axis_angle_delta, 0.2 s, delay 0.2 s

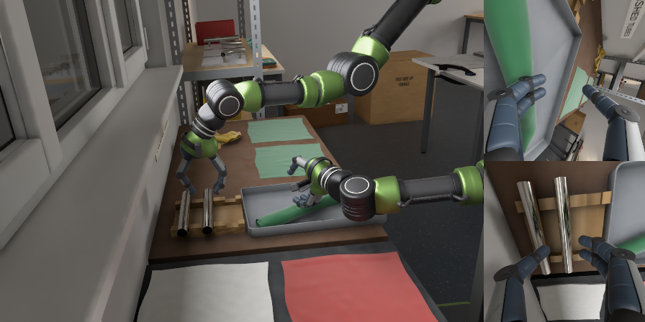R 740 -47 897, 0 0 -100, -100 0 0, 44, tips 0 -31 146, 12 29 147, -12 30 146. L 504 -58 875, 35 -77 -53, 22 -49 85, 55, tips 0 37 145, 12 -36 146, -12 -36 147. Base. Camera 673 917 1370, -3 -92 -39, -100 6 -7

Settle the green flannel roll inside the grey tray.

right position: 0.0 0.0 0.0; gripper: 4.4; thumb: 0.0 0.0 0.0; index: 0.0 0.0 0.0; middle: 0.0 0.0 0.0
left position: 0.8 -2.0 -0.2; rotation: -1.00 0.07 0.06 0.3; gripper: 5.9; thumb: 0.0 0.0 0.0; index: 0.0 -0.4 0.0; middle: 0.0 -0.4 0.0
base: 0.0 0.0 0.0
